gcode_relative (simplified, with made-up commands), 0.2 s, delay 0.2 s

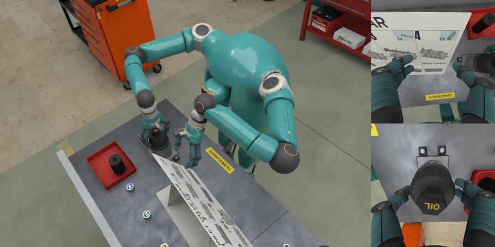R 440 -33 127, -1 1 -100, 100 7 -1, 86, tips 0 -52 145, 12 51 147, -12 51 147. L 441 203 247, 47 -4 -88, -8 -100 0, 79, tips 0 49 145, 12 -47 147, -12 -48 146. Base. Camera 716 828 1202, -29 -59 -75, -83 55 -11

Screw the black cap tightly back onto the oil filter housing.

T1 G91 G1 X0.0 Y0.0 Z0.0 A0.0 B0.0 C-1.0 S58.7
T1 M100 (thumb) 0.0 4.0 0.0
T1 M100 (index) 0.0 -4.1 0.0
T1 M100 (middle) 0.0 -4.0 0.0
T2 G91 G1 X0.0 Y0.0 Z0.0 A0.0 B0.0 C0.0 S80.3
